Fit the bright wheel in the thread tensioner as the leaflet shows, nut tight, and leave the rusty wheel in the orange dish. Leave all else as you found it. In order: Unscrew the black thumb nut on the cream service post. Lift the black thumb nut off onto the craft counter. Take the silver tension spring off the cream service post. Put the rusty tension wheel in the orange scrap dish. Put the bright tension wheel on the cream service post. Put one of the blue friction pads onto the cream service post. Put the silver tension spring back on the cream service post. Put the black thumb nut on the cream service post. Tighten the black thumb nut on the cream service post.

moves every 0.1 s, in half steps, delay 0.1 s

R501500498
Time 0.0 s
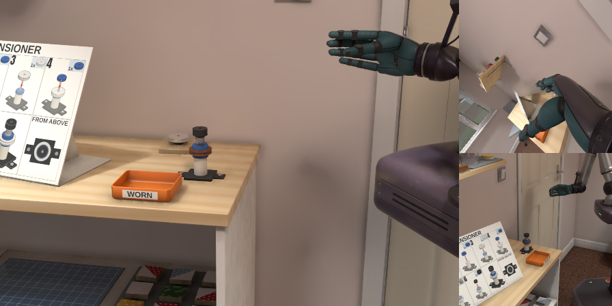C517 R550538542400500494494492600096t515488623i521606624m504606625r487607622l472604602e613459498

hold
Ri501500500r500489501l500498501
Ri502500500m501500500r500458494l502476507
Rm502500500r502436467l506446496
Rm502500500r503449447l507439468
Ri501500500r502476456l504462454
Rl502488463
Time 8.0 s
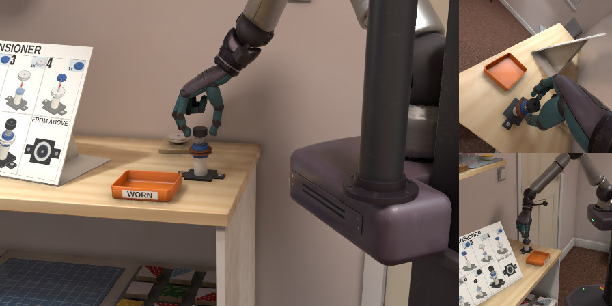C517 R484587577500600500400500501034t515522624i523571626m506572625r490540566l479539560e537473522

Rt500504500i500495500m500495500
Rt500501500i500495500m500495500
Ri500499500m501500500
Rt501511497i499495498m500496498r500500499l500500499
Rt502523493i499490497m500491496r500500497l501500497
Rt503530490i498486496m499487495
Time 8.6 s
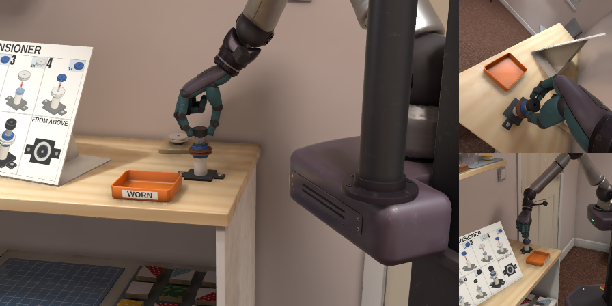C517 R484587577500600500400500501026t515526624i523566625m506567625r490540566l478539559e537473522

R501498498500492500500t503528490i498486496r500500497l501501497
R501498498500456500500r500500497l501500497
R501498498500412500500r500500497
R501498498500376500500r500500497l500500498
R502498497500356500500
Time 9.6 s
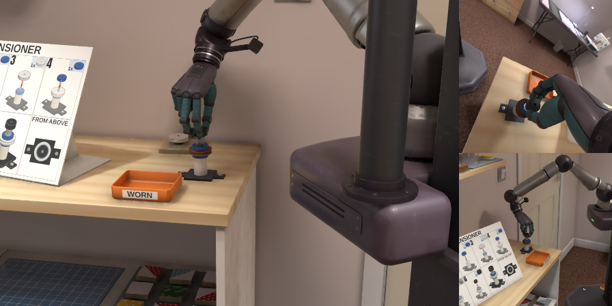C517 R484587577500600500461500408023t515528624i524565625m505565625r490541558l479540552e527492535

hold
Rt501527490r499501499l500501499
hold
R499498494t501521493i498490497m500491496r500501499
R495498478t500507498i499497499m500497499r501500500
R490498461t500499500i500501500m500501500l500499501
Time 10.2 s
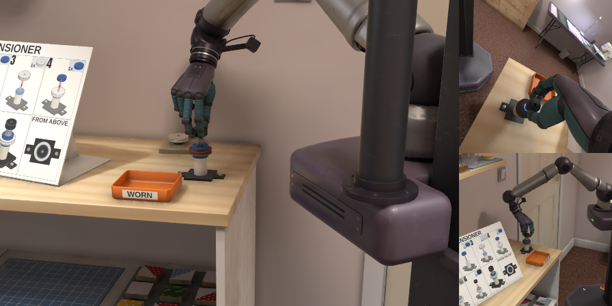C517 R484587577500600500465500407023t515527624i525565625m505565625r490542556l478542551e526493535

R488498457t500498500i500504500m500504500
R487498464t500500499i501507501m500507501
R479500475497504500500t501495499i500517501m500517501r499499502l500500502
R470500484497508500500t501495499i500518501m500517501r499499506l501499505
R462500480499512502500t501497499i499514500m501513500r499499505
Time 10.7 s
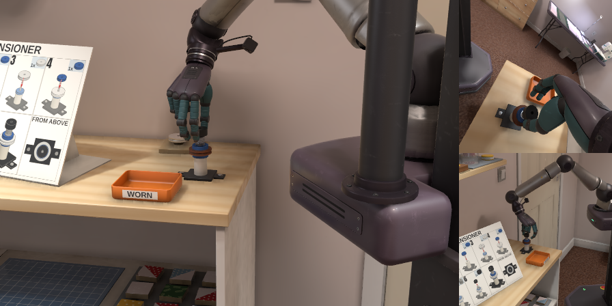C517 R481587572500600500463500407062t516503624i525580626m505580626r490541559l478540554e525490532

R463498476499514502500t499502500m501506500l500499502
R472500468499516502500t499505500r500500502l500500502
R483498461499518502500t501508500m500501500r500500502
R501498460500518500500t505509500
R517498465500518500500t508509501r500500502l501500502
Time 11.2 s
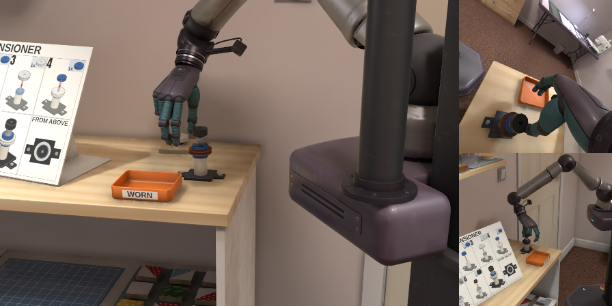C517 R476587567500600500455500411068t508503623i524586626m506586626r490541563l478540558e524489530

R530500478500518500500t510507501r500500502
R537500492500518500500t510502501r500500502
R538500507500520500500t508497501
R532500521500518500500t505494500
R523500532500518500500t502492500
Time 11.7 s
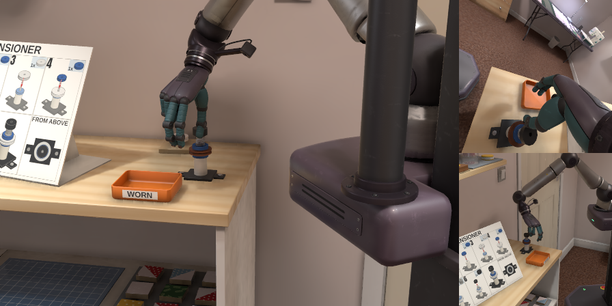C517 R480587564500600500446500416056t519515624i524586626m506586626r490540566l479539559e526483527

R512500540500518500500t499491500
R498498542500518500500t496491500
R483498538500518500500t494493500
R470498528500516500500t492495500
R463498517500516500500t491499500
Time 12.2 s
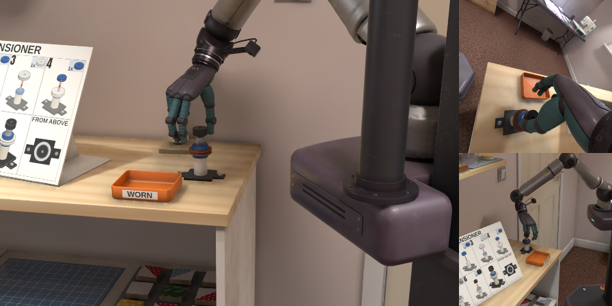C517 R480587572500600500435500424069t521502624i524586626m506586626r490540566l479539559e527486530

R460498502502516501500t491503500
R463498489502516501500t493507500e494498495
R472498475500516500500t496509500
R481498467499516502500t500510500
R497498465499516502500t504510501
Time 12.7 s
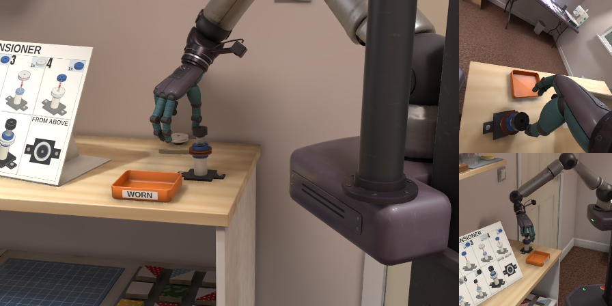C517 R473587571500600500428500431068t506503623i524586626m506586626r490540566l479539559e526485529

R513498464500518500500t508509501
R527498476500518500500t510505501
R536500487500518500500t511500501
R539500506500518500500t510495501
R536500519500518500500t507492501
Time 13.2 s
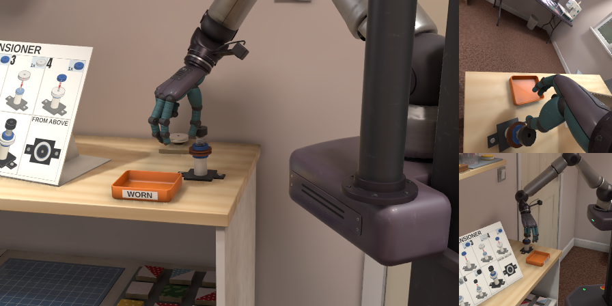C517 R476586566500600500422500438054t515517624i524586626m506586626r490540566l479539559e527481525

R529500531500518500500t503490501
R517500539500518500500t499489500
R504500544500518500500t495490500
R489500540500516500500t493493499
R475498531502516501500t492496499
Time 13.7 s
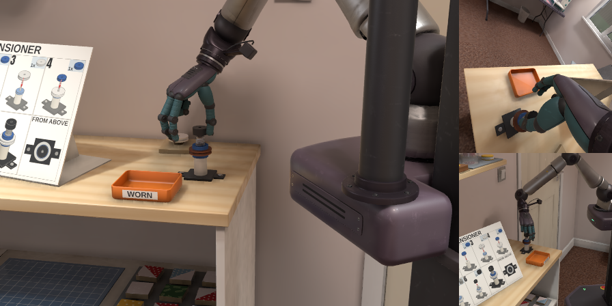C517 R479587572500600500415500448067t523504625i524586626m506586626r490540566l479539559e529480526

R465498521502516501500t491501499
R462496506502516501500t492505500
R463496491500516500500t494507500
R469498478500516500500t498508500
R481498469500516500500t502508501
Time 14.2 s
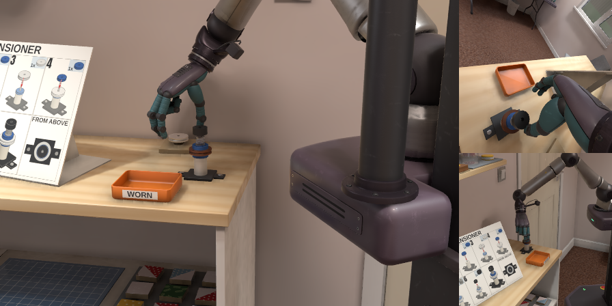C517 R473586575500600500410500457070t508501623i524586626m506586626r490540566l479539559e527482527

R495498465499518502500t506508501
R510498465499518502500t509507501
R527500473500518500500t512503501
R538502484500518500500t512498501
R542502502500518500500t509493501
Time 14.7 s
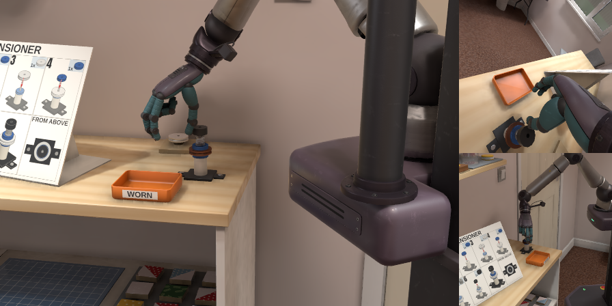C517 R472586570500600500406500466055t513516624i524586626m506586626r490540566l479539559e527478522

R540500517500518500500t505491501
R532500531500518500500t501490500e517498511
R527498540500518500500t497491500
R537498537500518500500t495493499
R549496531502516501500t493495500
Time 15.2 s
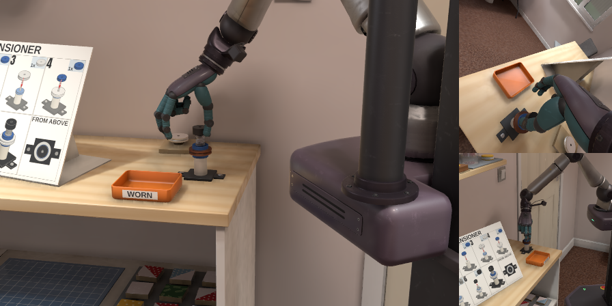C517 R479586574500600500402500479066t522505625i524586626m506586626r490540566l479539559e531477523

R545496518t492498500
R531498506500506500500t496502500
Rt498504500
Rt500504500
hold
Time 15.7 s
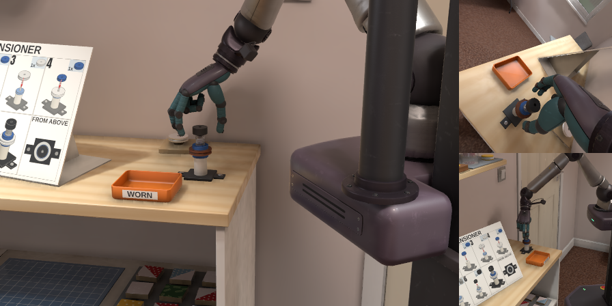C517 R484586576500600500401500484066t515506624i524586626m506586626r490540566l479539559e533475523

hold
R479498494
R459498493
R453498501
R462500513
R468498518
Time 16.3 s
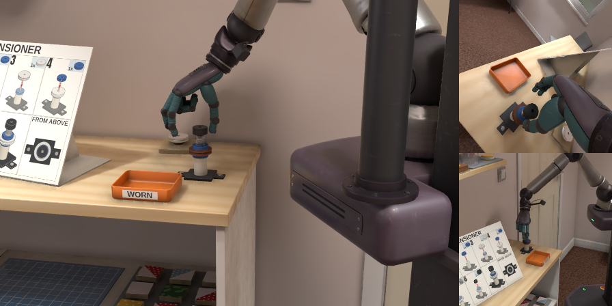C517 R480586576500600500401500484065t515507624i524586626m506586626r490540566l479539559e531476523

R466498514
R463498501t499507501
R463498489t500510501
R470498474t503511501
R479498463t506512501
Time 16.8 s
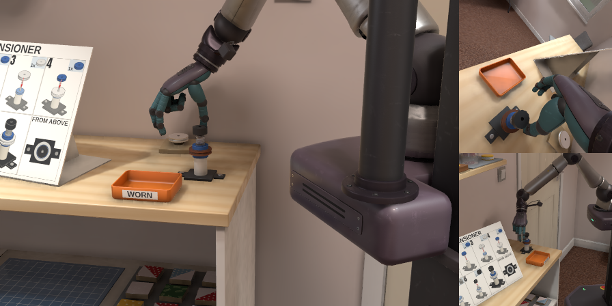C517 R474586579501600500401500484070t510501624i524586626m506586626r490540566l479539559e528479524

R495498455t510510501
R512500456t512504500
R526500467t511498500
R536500480t507494500
R539498496t503493500
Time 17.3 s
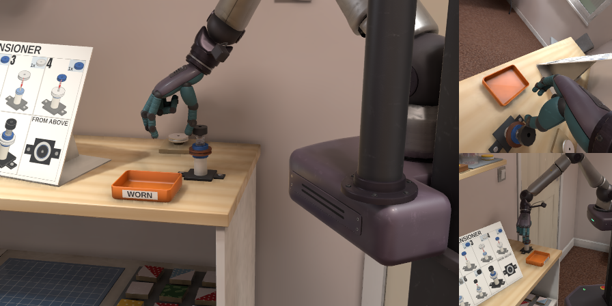C517 R471586572500600500401500483055t518516624i524586626m506586626r490540566l479539559e528477520

R539498508t500492500
R531498522t497493500
R522498530t495494500
R507498536t493495500
R494498536t492497500
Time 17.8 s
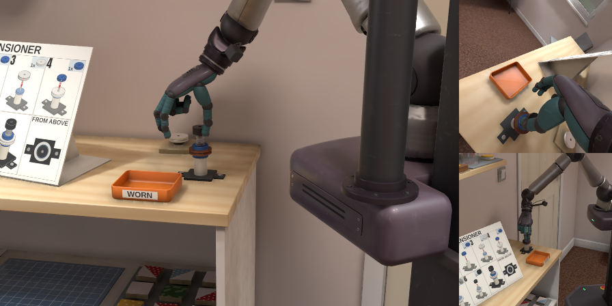C517 R478586574500600500401500484065t523506624i524586626m506586626r490540566l479539559e530476522

R479498529t491501500
R469498519t492504500
R463498504t494507500e489512507
R463498489t497509500
R470496474t500510501
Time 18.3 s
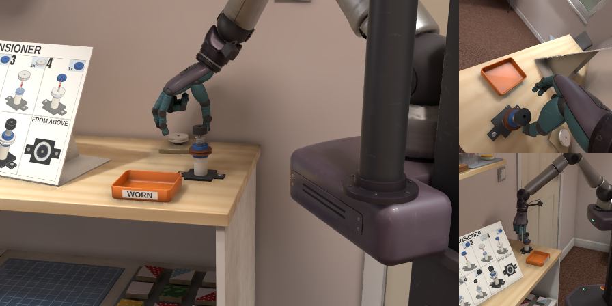C517 R475586579501600500401500484071t511500624i524586626m506586626r490540566l479539559e528479524

R479496463t504509501
R494498457t507508501
R508500458t511505501
R525500466t512499501
R536500480t509494501
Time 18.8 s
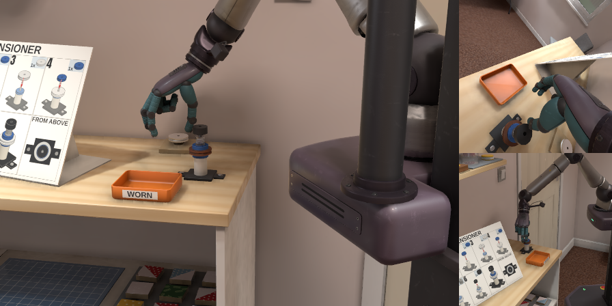C517 R471586572500600500401500483054t512517624i524586626m506586626r490540566l479539559e528476521

R539500496t505492500
R539500508t501491500
R531500522t498493500
R526498528t496495500
R534498527t495498500
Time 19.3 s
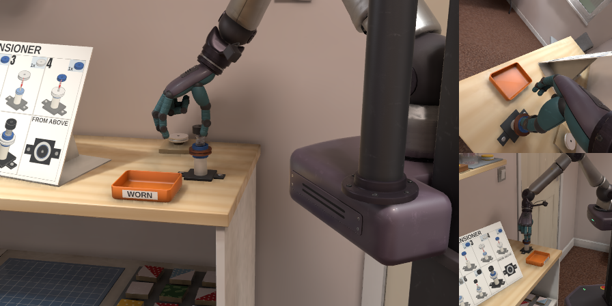C517 R477586572500600500401500484064t521507625i524586626m506586626r490540566l479539559e531475521

R547496522t494501500
R544498512
Rt498502500
Rt500502500
hold
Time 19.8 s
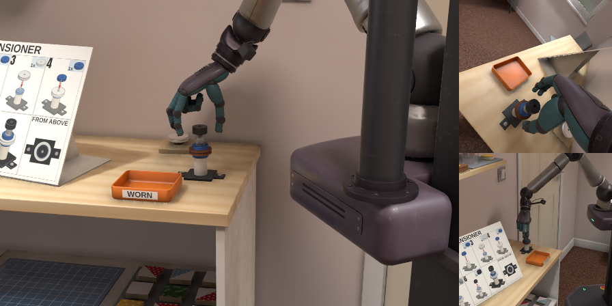C517 R484586576500600500401500484066t515505625i524586626m506586626r490540566l479539559e533475523

hold
Rt500505500i500496500m500495500
hold
Ri500496500m500495500
Rt500504500i500495500m500495500
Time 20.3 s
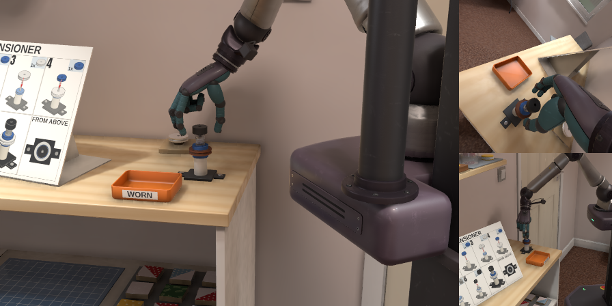C517 R484586576500600500401500484057t515511625i524583626m506582626r490540566l479539559e533475523

Rt500504500m500495500
Rt500504500i500495500m500495500
Rt500504500i500495500m500494500
Rt500504500i500494500m500495500
Rt500504500i500494500m500494500
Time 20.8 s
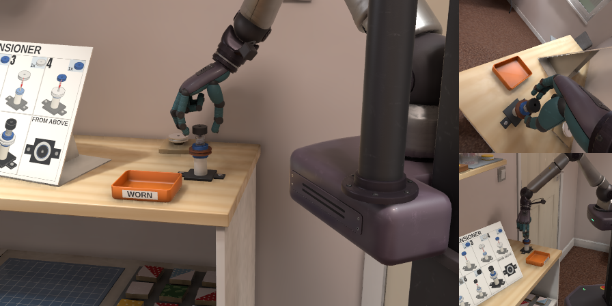C517 R484586576500600500401500484044t515516625i524576626m506574626r490540566l479539559e533475523

Rt500504500i500494500m500494500
Rt500504500i500494500m500494500
Rt500505500i500494500m500494500
Rt500505500i500494500m500494500
Rt500505500i500493500m500499500
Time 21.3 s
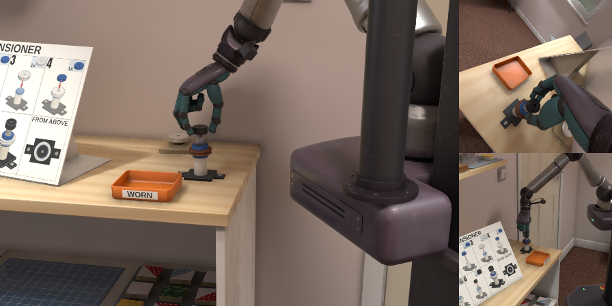C517 R484586576500600500401500484029t515522625i524566626m506566626r490540566l479539559e533475523

Rt500501499i500498499m500498499
Rt500505499i499497499m500496498
Rt501509498i499496498m500494498r500500497l500500497
hold
R504498498502498501500r500500497l501500497
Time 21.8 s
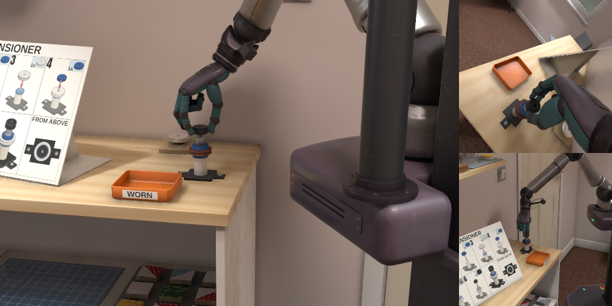C517 R484586576500600500401500484026t515524624i524565625m506565626r490540564l479539557e533475523

R504496498502480501500i499495499r500500497l501501498
R504496498500462500500l501501498
R503496500500446500500m500494498r500500497l500500498
R504496498500442500500r500500497l500500498
R504494498500456500500l500500498
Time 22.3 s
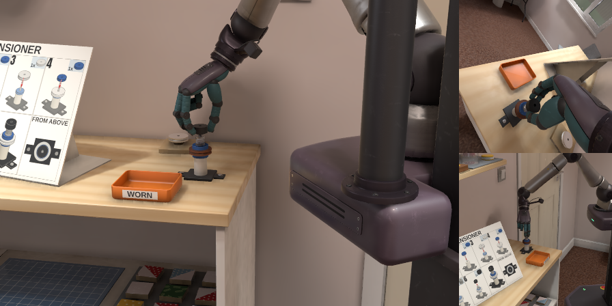C517 R484586576500600500406500465026t516524624i524565626m506565626r490540560l479540554e533477525

R504492498m500495498r500501498l500501498
Rt500508498r500501498
hold
hold
R503498500r500501499l500501499
hold
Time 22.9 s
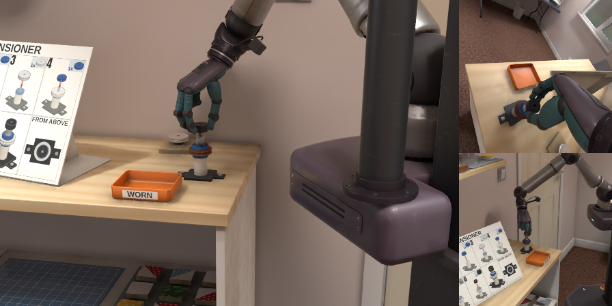C517 R484585576500600500413500451026t516524624i524564626m506564625r490541557l478541552e532480527

hold
R505480491505494504500t500507499i499496499m500496499
R509464479511488509500l501499501
R513468452520476516500t499506499i500497499r500500501
R519488425528464520500m500497499e542448460
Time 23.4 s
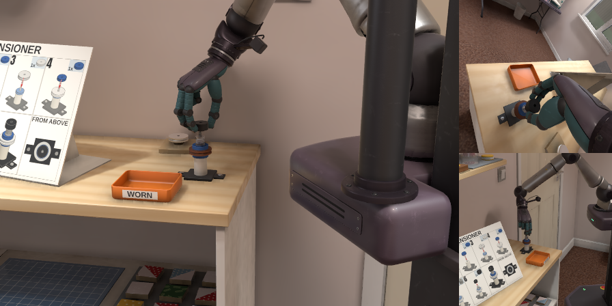C517 R484583576499600502414500449026t516523624i524564626m506564626r490542556l478542551e533478526

R523524401529444518500r500500502l500500501
R525554392524428509500t500506499l500500501
R519588405506420492500
R511612432490420477500t501506499
R506618464480436471500t501507499m500496499
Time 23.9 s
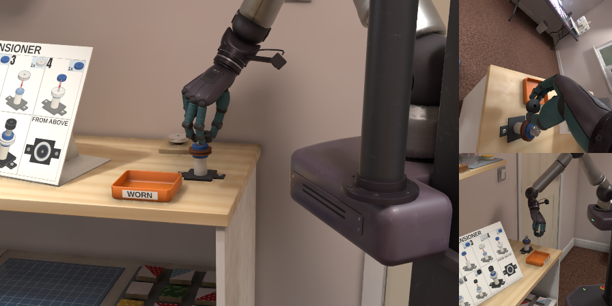C517 R488587559487598515437503422026t515523624i524564625m506565626r490542559l478541553e537472521

R502608484478454473500
R504582495484476482500
R502558497490488490500r499500499
R504534498
hold
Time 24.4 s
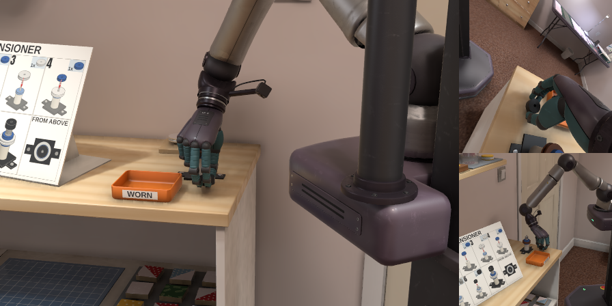C517 R489607554499600501464500407026t515523624i524564625m506564626r490542559l478541553e524489531

R501506498
hold
hold
hold
Rt500506499m500497499
R503498500t500502500i500499500m500499500
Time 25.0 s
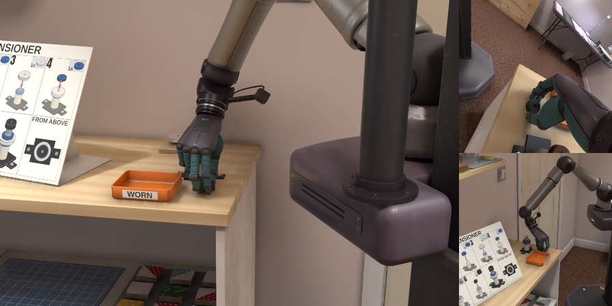C517 R488609554500600500465500406026t515523624i524564625m506564626r490542558l478541553e523491531

R503498500500498500500t500499500i500501500m500501500
R503494500t500497500i500504500m500503500
R503474500502500501500t500495500i500505500m500505500
R503448500502504504500
R504412498506516515500t500500499i500505500m500506500r500500502l500499502
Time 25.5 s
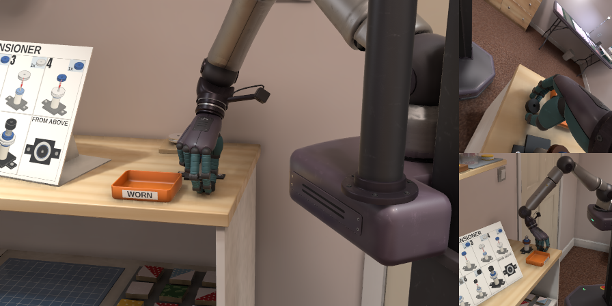C517 R489608554500600500466500406032t515520624i524567625m507567626r490542558l478541553e523491531

R506382502512530527500t500502500l501498503e575402455
R503366522520548536500t500503500i499502500m500502499r501497504l500499502e595392445
R499368550523560539500r501498504l500500502
R490400589521564532500l500500502
R482442616517562524500r500500502
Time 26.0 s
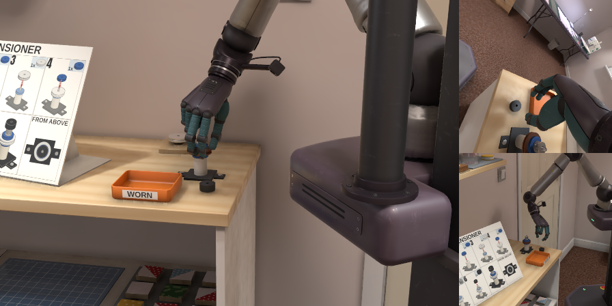C517 R488588557485598510447501415036t515521624i524572625m507572625r490539562l478540556e536474523

R483500604510548513500r499501503l501499503
R489544575505532507500r500500502l501500502
R497564539503518502500
R500562516r500500501l500500501
R502540504
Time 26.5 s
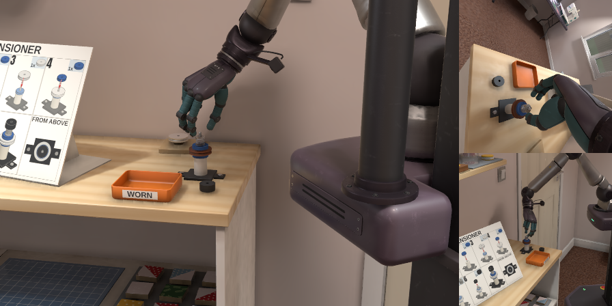C517 R485588575481595523423500436036t515521624i524572626m507572625r491540566l479539559e538476527

hold
hold
R501502498
R501500498
hold
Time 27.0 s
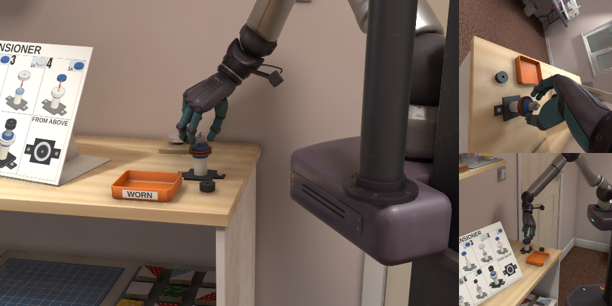C517 R485591576481595524422500437036t515521624i524572626m507572625r490540566l479539560e538477528

Rt500505500i500495500m500495500
hold
Rt500505500i500494500m500495500
Rt500504500i500494500m500495500
Rt500504500i500494500m500495500
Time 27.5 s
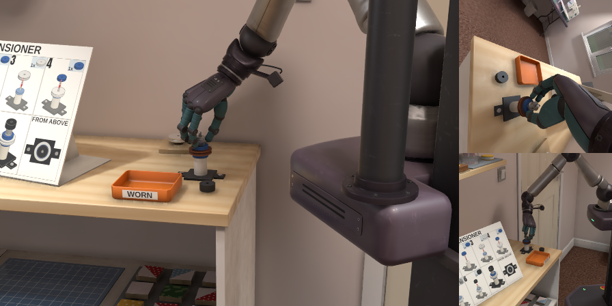C517 R485592576481595524422500437024t515527624i524565626m506566625r490540566l479539560e538477528

Rt500504500i500494500m500495500
Rt499504500i500494500m500495500
Rt499504500i500494500m500495500
Rt499500500i500493500m500495500
Rt500503499i500497499m500499499
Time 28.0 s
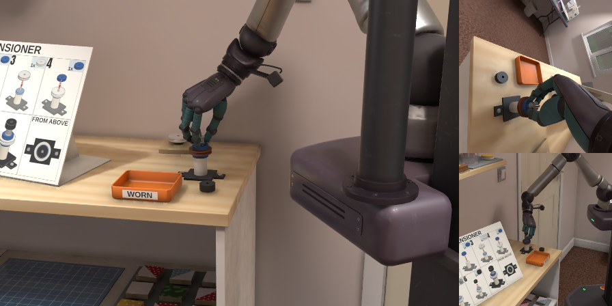C517 R485591576481595524423500437015t515530625i524559626m507560626r490540566l479539560e538477528

Rt501508498i499496498m500498498r500501498l500500498
Rt501510497r500500497l501500497
R503496500i499495498m499496499
R503476500t500508498i499494498r500500497l501501497
R500454500t500506499r500500497
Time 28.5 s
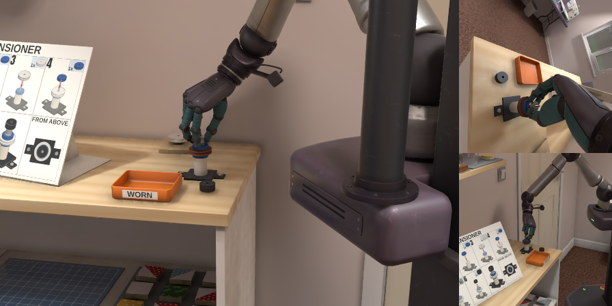C517 R485591576481595523422500437013t516532624i524559626m506560625r490540563l479539557e538477528

R483434505t500505499i499496499m500497499r500500497l500500498
R459434513498500499500i499498500r500501498l500501498
R421466529497500498500
R392510539494498495500t499508498i499498499m500497498r500501499
R390568538494498495500t499506498e431592555
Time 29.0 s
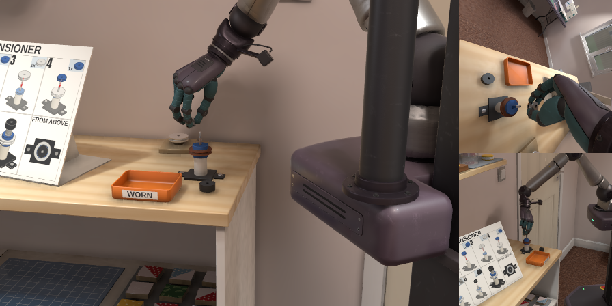C517 R478582578481596523423500437012t516531624i524557626m506560626r490541560l479541554e536475525

R408606532494500495500e436608561
R444624519495500496500t499507499m500496499r499501499
R473620509t500508498
R492598504498500499500r500501498l500500499
R500572500m500495498
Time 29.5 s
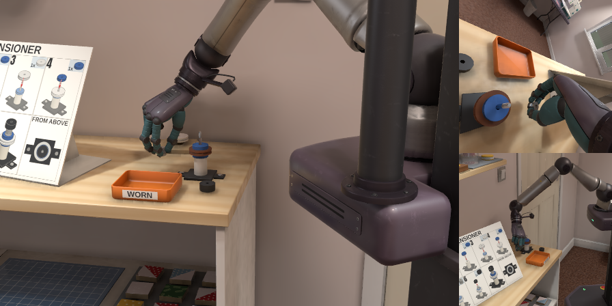C517 R463602583485597519423500436012t515532624i523557625m506561626r490542559l479541554e525493535

R503542500t499505499m500495498
Ri500498500r500500501
Rl500500501
Ri500499500
Rt500507498
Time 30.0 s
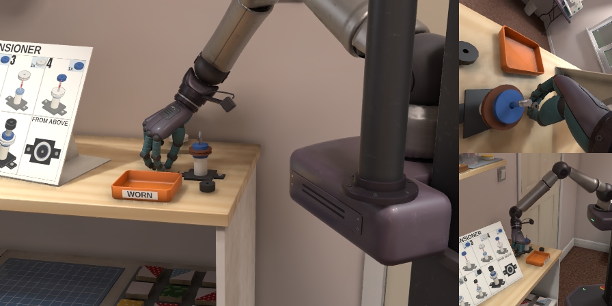C517 R463609584485597518423500436012t515531625i523556625m506560625r490542559l478541553e523499538

Rt500508497
Rt500506498m500496498r500500499
Rt500502500m500499500r500500499
R501500498500498500500t500498501i500501500m500501500r500500501
Rt500497500i500503500m500503500r500500501
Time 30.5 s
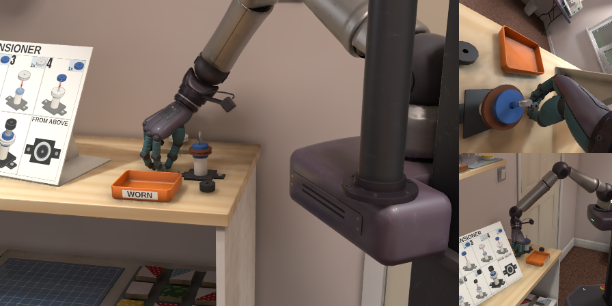C517 R463609584485597518423500436013t515530625i523556625m506561626r490542558l478541554e523499538

R503496500t500495500i500506500m500505500
R503474500t500485499i502523500m500516500r500500502l500499502
R504444498500502500500t500482500i502531499m500520500l500499504
R505402497498510499500i500523499
R512372494495518496500t500493500i499508500r500500502l501499503e523420455
